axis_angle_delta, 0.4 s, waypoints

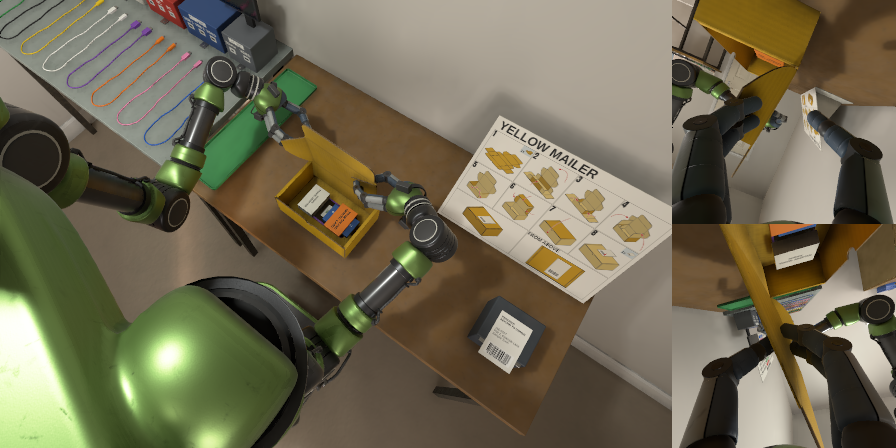R 499 -84 969, -6 93 -37, -99 0 17, 4, tips 0 -13 142, 12 4 145, -12 12 144. L 527 138 946, -14 -91 -39, 95 -2 -31, 51, tips 0 35 146, 12 -32 147, -12 -35 147. Base. Camera 135 -301 1757, 29 24 -93, 61 -79 -2

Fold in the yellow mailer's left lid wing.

right position: 0.0 0.0 -0.7; rotation: -0.37 0.89 -0.26 0.6; gripper: 0.0; thumb: 0.0 1.5 -0.7; index: 0.0 -1.4 -0.6; middle: 0.0 -1.3 -0.5
left position: -3.6 -5.9 1.3; rotation: -0.27 -0.96 0.06 8.1; gripper: 3.3; thumb: 0.0 -1.0 0.0; index: 0.0 0.7 0.0; middle: 0.0 1.1 0.0
base: 0.0 0.0 0.0
